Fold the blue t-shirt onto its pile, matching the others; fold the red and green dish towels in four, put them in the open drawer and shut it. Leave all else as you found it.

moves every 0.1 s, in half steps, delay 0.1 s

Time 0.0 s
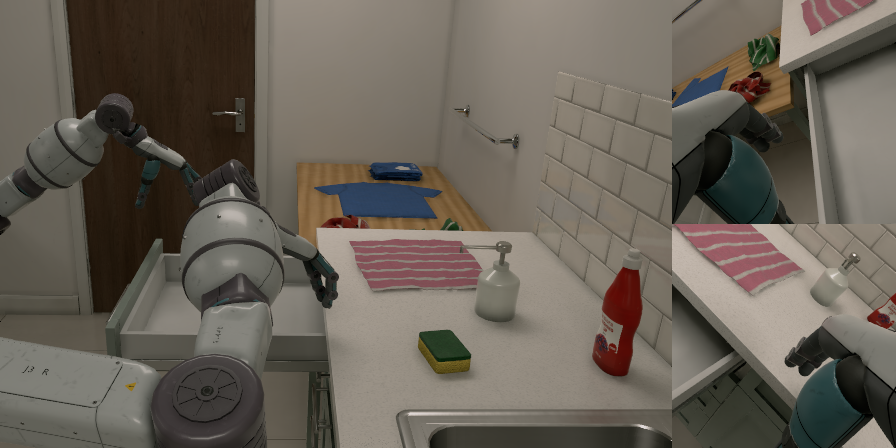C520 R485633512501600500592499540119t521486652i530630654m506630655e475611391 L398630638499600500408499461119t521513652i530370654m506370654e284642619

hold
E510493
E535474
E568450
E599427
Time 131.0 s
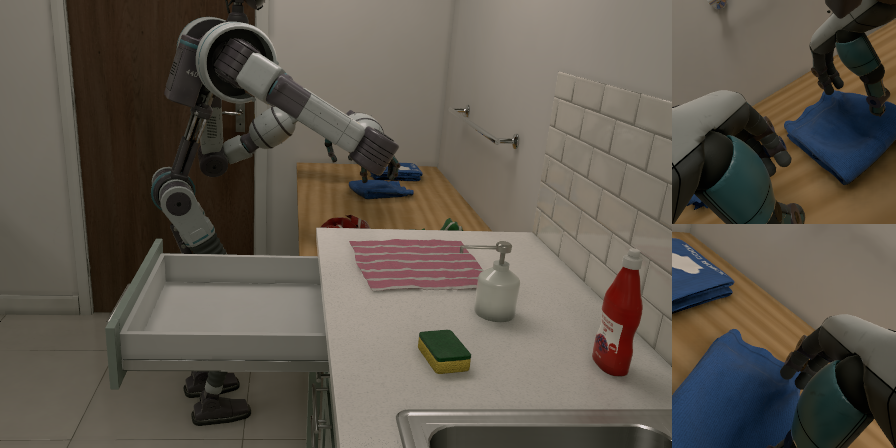C520 R545658837509599509594489532079t522507653i530607655m506605655e533606709 L511651871517598494401516496044t521474653i529409654m505410654e380660877

R494500494503496499500t500511500i500489500m500489500 L507504492
Rt500510500i500495500m500495500
Rt500509500i500495500m500496500
Rt499500500
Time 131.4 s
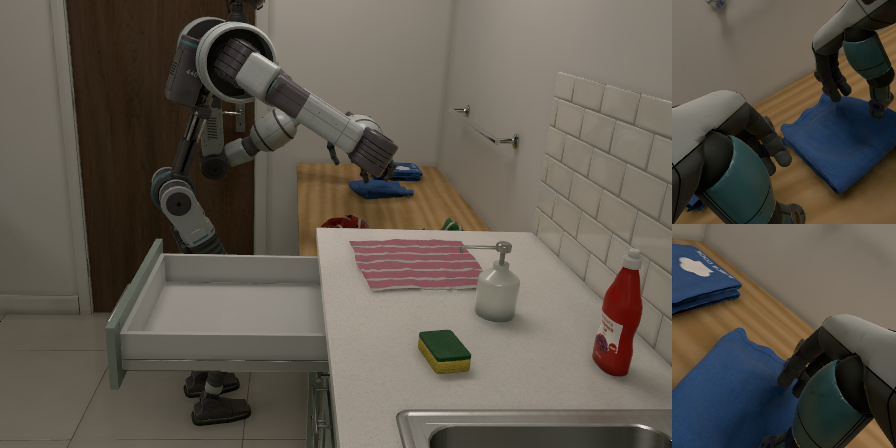C520 R543658836509599511592487536054t522520653i530594655m506593655e532605705 L513652869517598494402517493045t522474653i530410654m505409654e381662874

Rt500503499i500493499m500496499
Rt500501500i500498500m500499500
R495500496500496500500i500499500 L505504491
R484502490503490499500t500506500i500497500m500499500 L514512479497496501500
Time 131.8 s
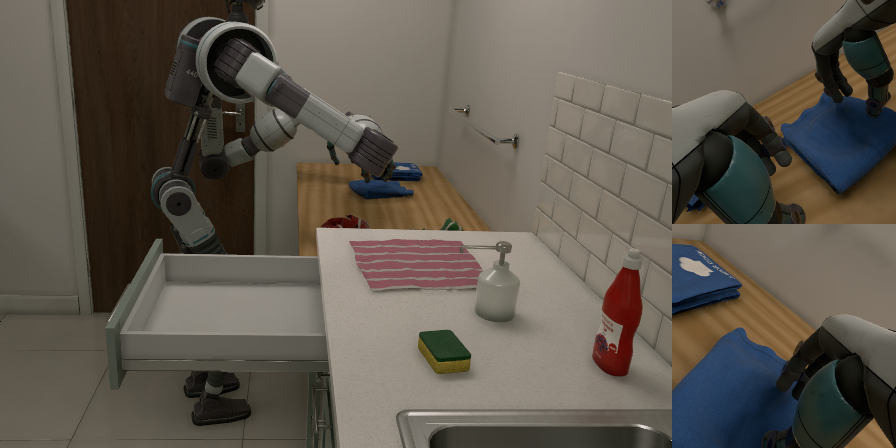C520 R543658836509599511592487536045t522524653i530589654m506590654e532605705 L513652869517598494402517493045t522474653i530410654m505409654e381662874

R476504483504486499500t499500500i500501500m500501500 L522518470497494501500
R473504480504486501500t499500500 L524522464497494501500
R475502480504484501500t500498500m500501500 L524520464496496499500
R474502484504484499500 L522520468496496499500
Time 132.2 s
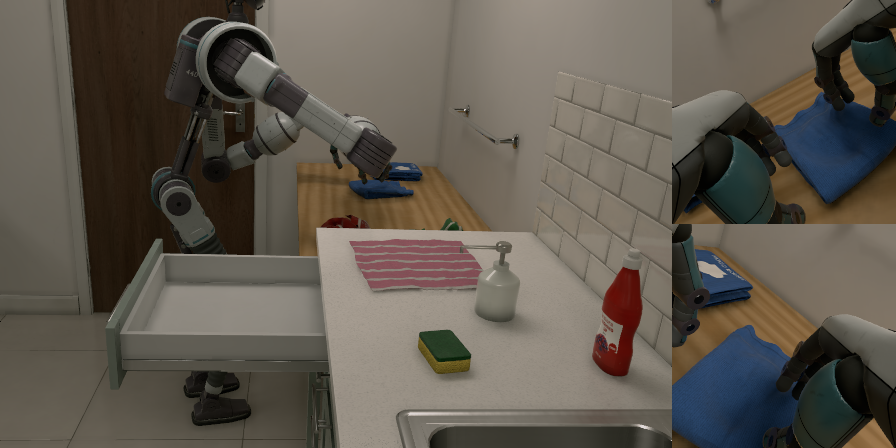C520 R539658833508599514589486543044t521526653i530590654m506591654e530605699 L517656863517598493402516490045t522474653i530410654m505409654e385664868

R474502484504484499500e492488463 L522522468497494501500
R474504482504486501500e492486463 L523522466497494501500
R482506485504488501500e491492471 L518518473
R490516492e493502485 L507520486498498499500
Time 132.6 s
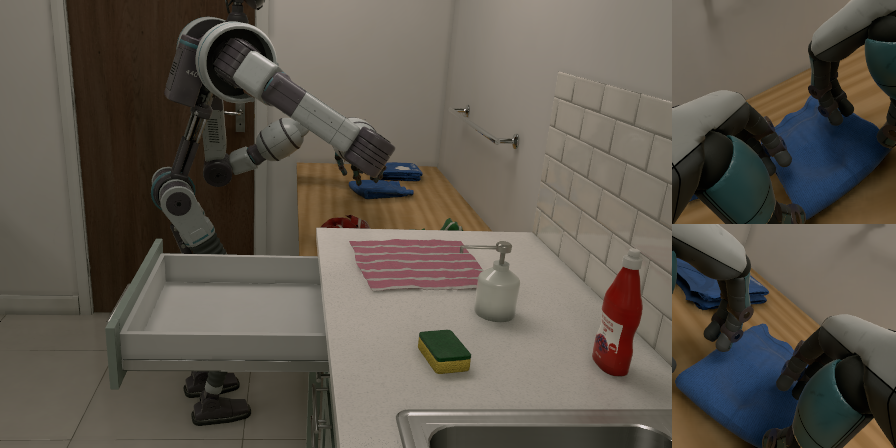C520 R533658830507598518583485553045t521525653i530591655m506591654e528603691 L522660856517598491402516485045t522474653i530410654m505409654e388666861

R496520499 L501520498
R499518502 L499520504
R499518502 L499518502
R500520500 L500518500
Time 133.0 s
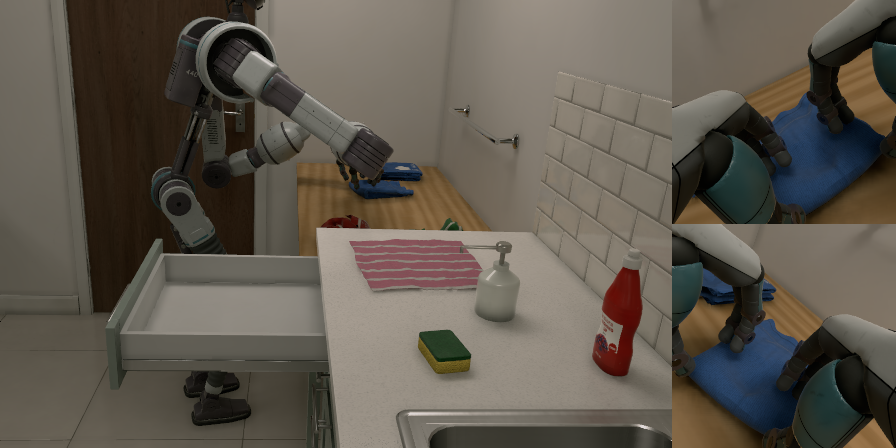C520 R532662829506598519582484555045t521525653i530591655m506591654e527604689 L523665854517598490402515484045t522474653i530410654m505409654e387666859

R501520498 L500518500
R501520498 L500520500
R500520500 L500520500
R500520500 L500520500
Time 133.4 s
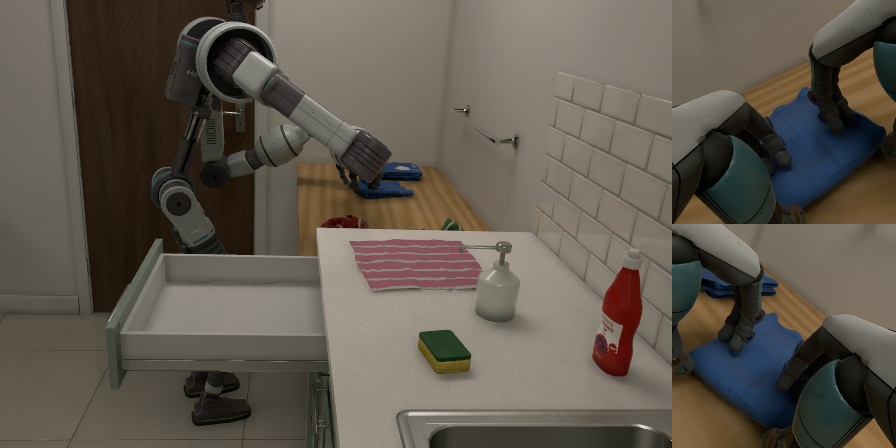C520 R532666828506598519582485555045t521525653i530591655m506591654e526606689 L523668854517598490402516484045t522474653i530410654m505409654e385667858

R500520500 L500518500
R500520500e499504502 L500518500
R500516500 L500514500
L500508500
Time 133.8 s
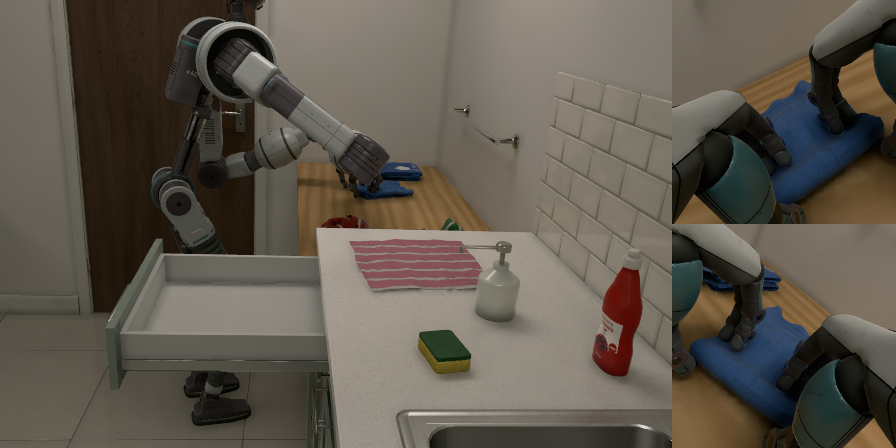C520 R532670829506598519582485555045t521525653i530591655m506591654e525608689 L523672854517598490402516484045t522474653i530410654m505409654e383667857

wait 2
Rm500500501
Lm501500500
hold
Li500499500
Rt500501500m500499500 Li500499500
Rt500505500i500497500m500498500 Lt500496500i500502500m499501500
Rt500501500i500499500 Lt500499500i500501500
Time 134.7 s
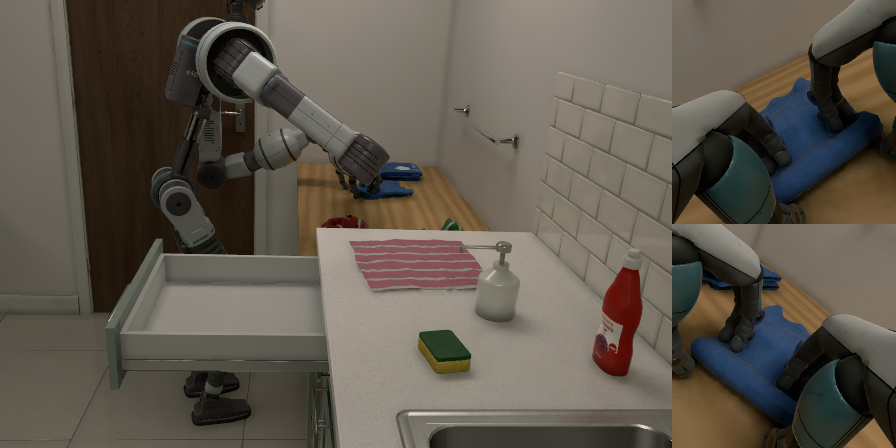C520 R532671829506598519582484555045t521525653i530591655m506591655e525608689 L523673854517598490402516484045t522474653i530409654m506409654e383667857

R499504497t500503500i500498500 Lt500498500
Rt500499500 Lt500494499i500504499m500503499
Lt500499500i500501500m501500500
Rt500501500i500498500m500498500 Lt500496500i500503500m500502500
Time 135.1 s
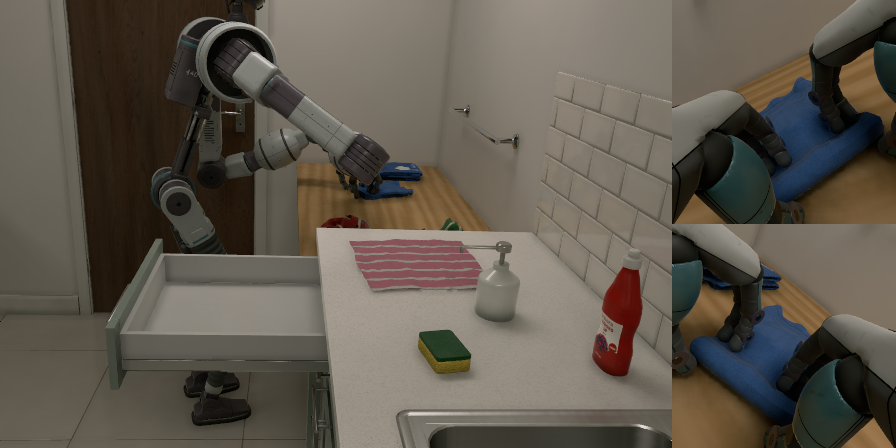C520 R532671829506598519582484555041t522528653i530589655m506590654e525608689 L523673854517598490402516484040t522471653i530411654m505410654e383667857

Rt500502500i500499500m500499500 L498502499t499502501i500499501m500500501
Rt500507499i500496499m500498499 Lt500501500
Rt500499500i500499500m500499500 Lt500494499i500504499m500502499
R498504499t500503500i500497500m500498500 Lt500499500i500502500m500502500
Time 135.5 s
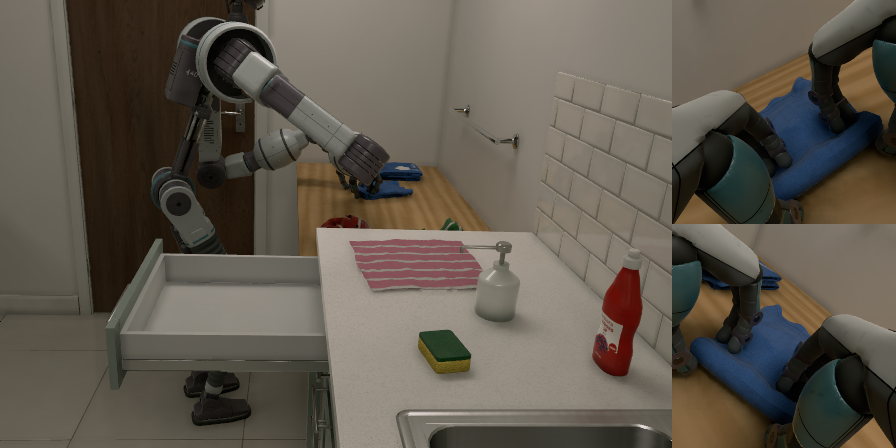C520 R532671829506598519582484555036t522531653i530587654m506589654e525608689 L522674854517598490402516484038t522470653i530412655m506411655e382667857

Rt500499501i500500501m500499501 Lt500501500i500501500m500501500
R496504499t500501500i500498500m500496500 L498500499t500498500i500503500m500501500
Rt500504499i500496499m500498500 Lt501491498i500507498m500504499
Rt500501500i500498500 Lt501487497i500509498m500505499
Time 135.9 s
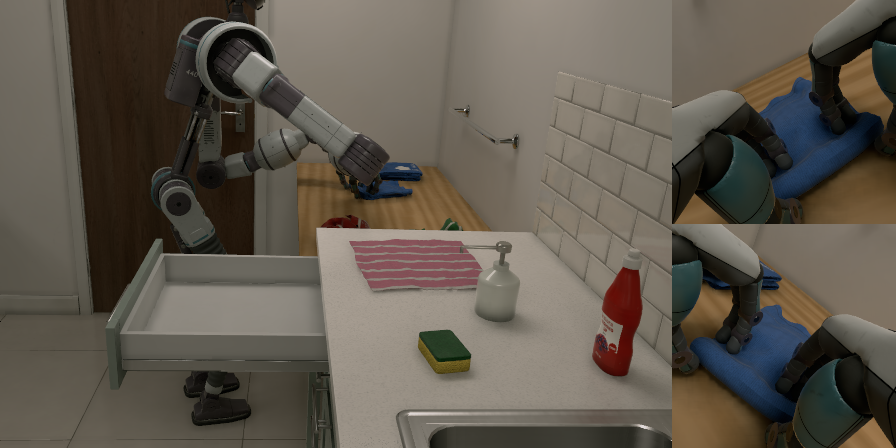C520 R532671829507598519582484555035t522531653i530586655m506588654e525608689 L522673854517598490402516485033t522467653i530415654m506413654e382667857

Rt500502500i500497500m500496500
Ri500499500m500499500 L500502500t500493499i500504500m500503500
R499504497t500506499i500495499m500497500 Li500503500m500503500
Rt499500500i500499500 Lt500497500i500503500m500503500
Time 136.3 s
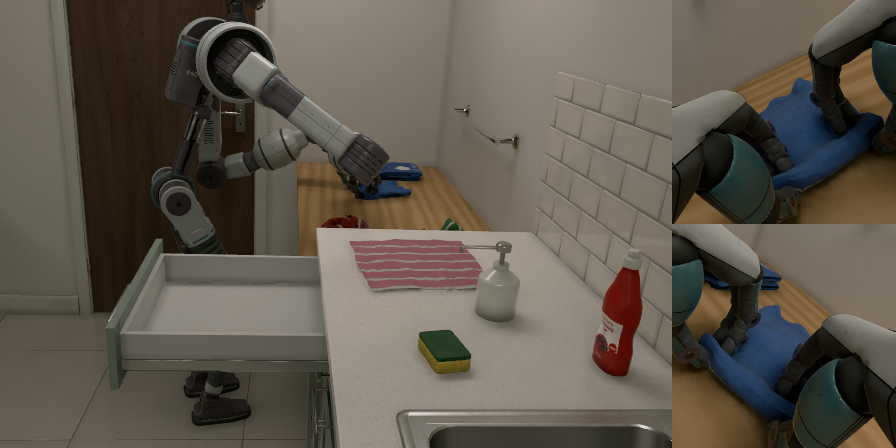C520 R532671829507598519582484555031t522533653i530584655m506586654e524608689 L522674854517598490402516484016t523456650i530422653m506417654e382667857

Rt500501500i500498500m500499500 Lm500503500
Rt500505499i500495499m500498500 Lt500501501i500501500
Rt501511497i500491498m500496499 Lt499503501
Rt501511497m500495499 Lt499504501i500499500
Rt501508498i500494498 Lt499503501i500499501
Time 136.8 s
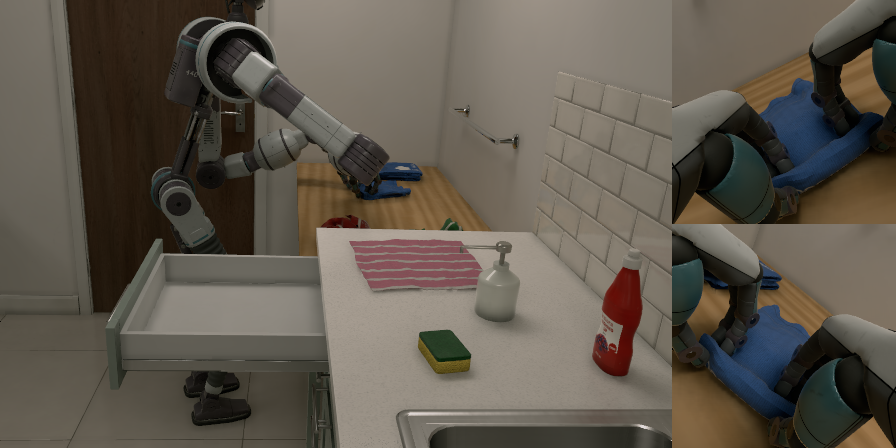C520 R532671828507598519582484555022t522540652i530579654m506584654e524608689 L522674854517598490402516484014t522456651i530424653m506420654e382667857

Ri500495499m500497500 L497502501t500503501i500498501
R496504499t500504500 Lt500504501i500498501
Ri500495499m500497500 Lt500500501i500499500m500500501
Rt500504500i500495499 Lt500494499i500503499m500502500
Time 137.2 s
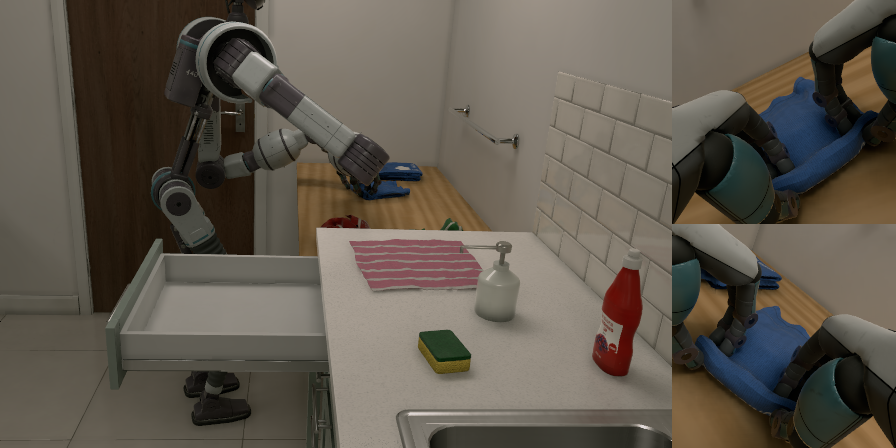C520 R532671828506598519582484555012t523546650i530576653m506581653e524608689 L522674854517598490402516485019t522460652i530422654m506420654e381667857

R499506497t500505499i500494499m500496500 Lt501488497i500506498m500504499
Ri500494499 L498502499t501488496i500507498m500505498
R497506497t500505498i500493498m500496499 Li500506499
Rt500506498m500496499
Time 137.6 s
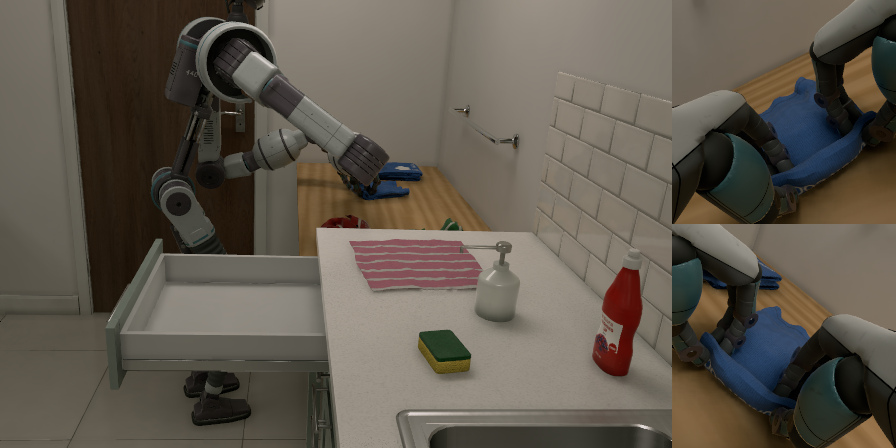C520 R531671828507598519582484555009t523547651i530575654m506579654e524608689 L522674854517598490402516485009t522453651i530425653m506422653e381667857

Rm500496499 Lt500495499
R499506497 L498502499m500502500
R497506497 Lt500494499i499505499
L497502501m500503499
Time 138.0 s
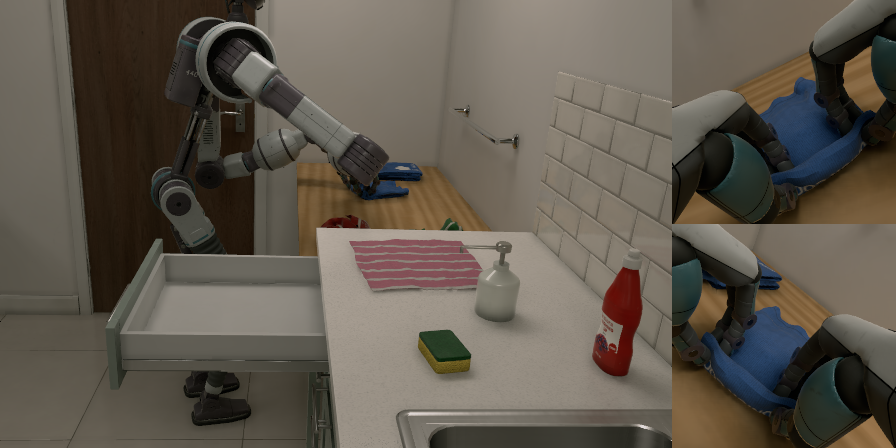C520 R531671828507598519582484555008t523548651i530574654m506578653e524608689 L521674854517598490402516484007t522452651i530426653m506423653e381667857

Ri499493498 Lt500493498i500506498
Lm500504499
R499508497 L500502500i500506498
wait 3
R499508497
hold
hold
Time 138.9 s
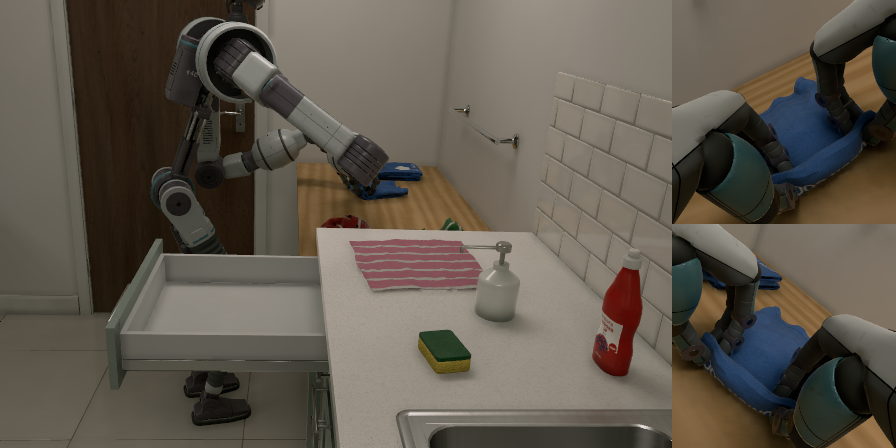C520 R531671828507598519582484555008t523548651i529574654m506578653e524608688 L521674854518598490402516485006t522452651i530426653m506424653e380667857

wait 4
R501498498 L500494500
R501488498 L502484501
R503482499 L504476501
R503478499 L502474501t501493498
R504474501e510482502 L504474501
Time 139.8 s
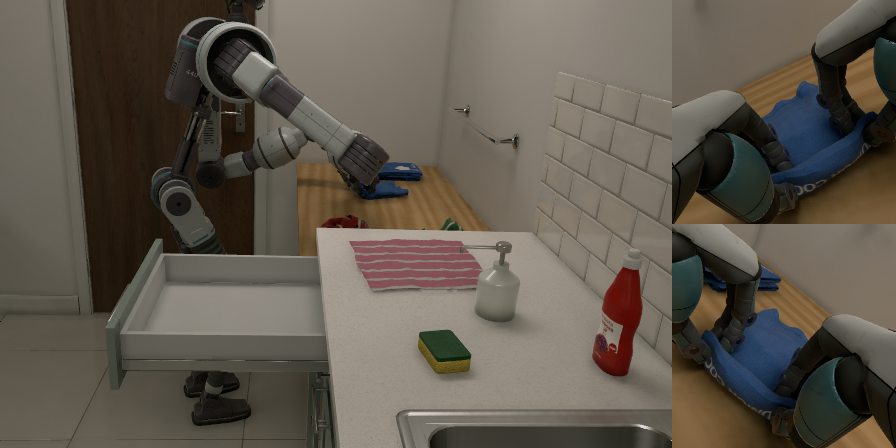C520 R531669828506598519582484555007t523548651i529574654m506576653e524608688 L521671854517598490402516484006t522452651i530427653m506425653e382667857

R506470502 L508472503
R509470503 L507472505
R509472503 L507472505i500507499m500502500
R508472503 L507470505
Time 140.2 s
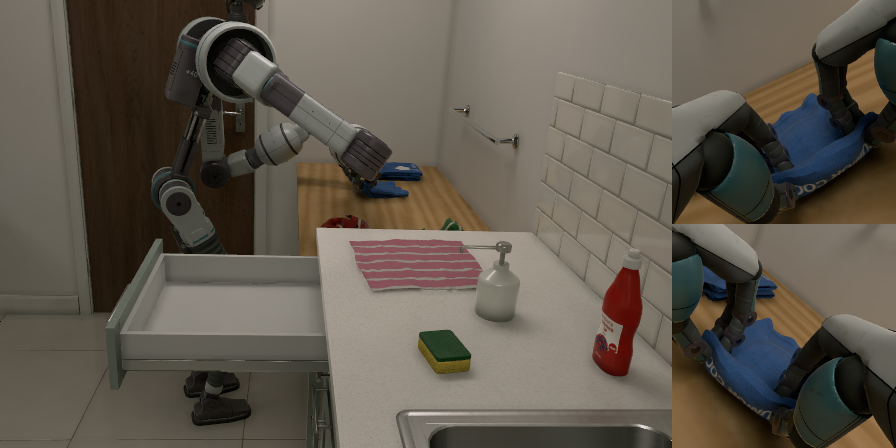C520 R532663828506598519582484555007t523548651i529573654m506576653e526604688 L522665854517598490402516484005t522451651i530426653m506425653e386666859

R508472503 L508470503t500492498i500507498
R507472505 L506472502i500507497m500503499
R507472505 L508474503t501491497
R504482501e509486503 L505484504i499508498m500503499
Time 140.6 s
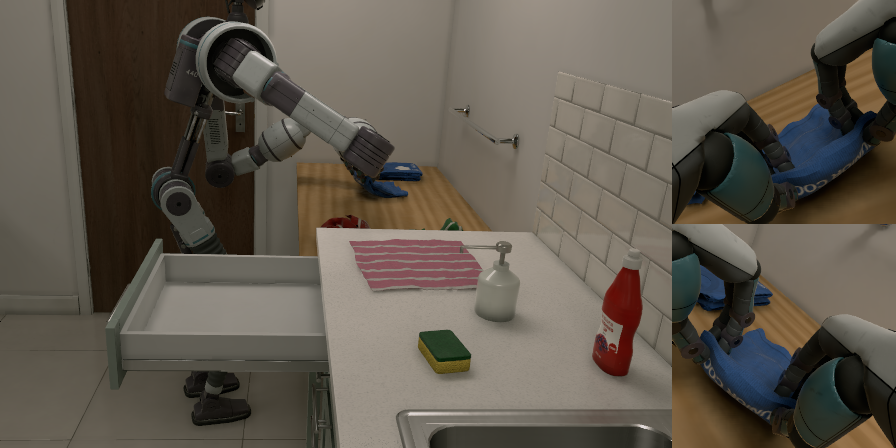C520 R534657829506598519582484555007t523548651i529573654m506576653e528602689 L524659855517598490402516484005t522452652i530427654m506426654e391666861

hold
R500500500
L500498500t501490497
Lm500503499
